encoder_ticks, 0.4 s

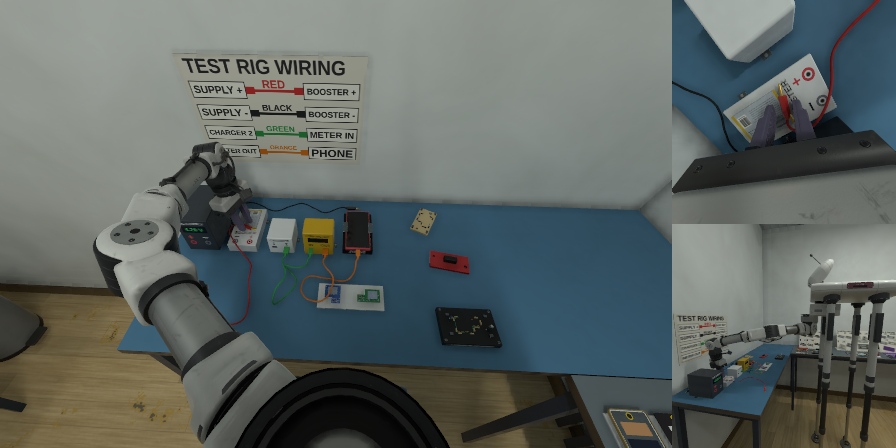R joints -57 90 106 55 -109 -81 115, 800 303 53, -6 -16 -98, -94 33 1, 24. Torso joints 676. Base. Camera 249 4 666, 67 3 -74, 5 -100 0
1400,3076,3257,2672,808,1123,3351,24,676,0,0,2048

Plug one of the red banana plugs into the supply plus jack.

1400,3073,3258,2671,810,1126,3349,0,676,0,0,2048
